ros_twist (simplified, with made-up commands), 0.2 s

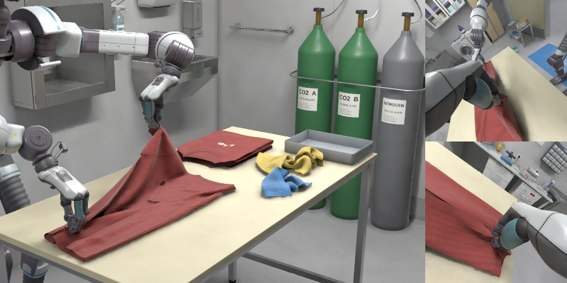R 691 -225 46, 0 0 -100, 100 0 0, 1, tips 20 47 155, 30 68 155, 5 68 156. L 593 230 222, 0 0 -100, 1 100 0, 0, tips 20 -49 153, 32 -60 154, 6 -63 154. Base. Camera 1918 -1256 764, -56 77 -29, 81 59 0

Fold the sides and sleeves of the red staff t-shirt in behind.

right_twist: {linear: {x: 0.002, y: -0.022, z: -0.019}, angular: {x: 0.00, y: 0.00, z: 0.02}}
right_gripper: {position: 0.000}
right_thumb: {thumb_x: 0.000, thumb_y: 0.000, thumb_z: 0.000}
right_index: {index_x: 0.000, index_y: 0.000, index_z: 0.000}
right_middle: {middle_x: 0.000, middle_y: 0.000, middle_z: 0.000}
left_twist: {linear: {x: 0.000, y: 0.000, z: 0.000}, angular: {x: 0.00, y: 0.00, z: 0.00}}
left_gripper: {position: 0.000}
left_thumb: {thumb_x: 0.000, thumb_y: 0.000, thumb_z: 0.000}
left_index: {index_x: 0.000, index_y: 0.000, index_z: 0.000}
left_middle: {middle_x: 0.000, middle_y: 0.000, middle_z: 0.000}
cmd_vel: {linear: {x: 0.000, y: 0.000}, angular: {z: 0.00}}
